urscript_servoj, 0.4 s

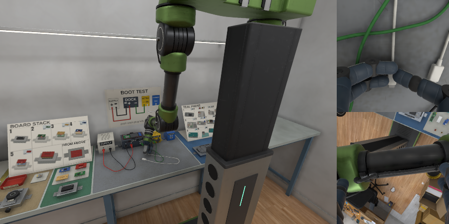R joints 62 56 129 -1 110 1, 170 -383 1563, -20 37 -91, 40 -82 -42, 126, tips 0 -75 146, 12 74 147, -12 74 147. L joints -2 5 68 -26 -112 -36, 396 258 856, -9 6 -99, -79 60 10, 0, tips 0 9 128, 12 -3 127, -12 -12 131. Torso joints 832. Base. Camera -509 480 1525, 87 -36 -35, -37 -93 2
servoj([1.0834, 0.9689, 2.2561, -0.0210, 1.9285, 0.0192]) # right
rq_move(0) # right
set_thumb([0.000, -0.075, 0.146]) # right
set_index([0.012, 0.074, 0.147]) # right
set_middle([-0.012, 0.074, 0.147]) # right
servoj([-0.0424, 0.0941, 1.1922, -0.4484, -1.9559, -0.6313]) # left
rq_move(255) # left
set_thumb([0.000, 0.009, 0.128]) # left
set_index([0.012, -0.003, 0.127]) # left
set_middle([-0.012, -0.012, 0.131]) # left
set_torso([0.832])
set_base([0.000, 0.000, 0.0000])

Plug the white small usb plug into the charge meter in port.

servoj([1.0843, 0.9689, 2.2566, -0.0202, 1.9280, 0.0190]) # right
servoj([-0.0230, 0.0766, 1.2789, -0.4789, -1.9956, -0.6850]) # left
rq_move(254) # left
set_thumb([0.000, -0.002, 0.121]) # left
set_index([0.012, 0.000, 0.126]) # left
set_middle([-0.012, 0.000, 0.125]) # left
set_base([0.000, 0.000, 0.0001])
